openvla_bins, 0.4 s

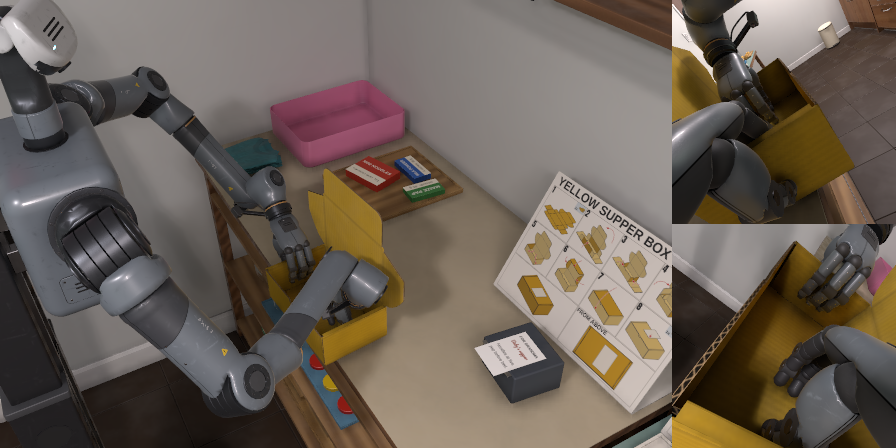R 10 222 1527, 6 80 59, -43 -51 74, 34, tips 17 22 123, 26 73 125, 6 72 124, -15 73 121. L -103 118 1645, 12 91 39, -50 -28 82, 7, tips 15 -38 120, 25 -61 124, 6 -62 123, -14 -62 120. Base. Camera 1123, -6 -79 -61

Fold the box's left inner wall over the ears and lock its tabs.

128 127 128 128 128 128 103 128 128 128 128 128 128 128 128 128 128 128 128 128 125 126 130 128 126 90 129 145 130 129 116 128 128 116 129 127 117 128 128 128 128
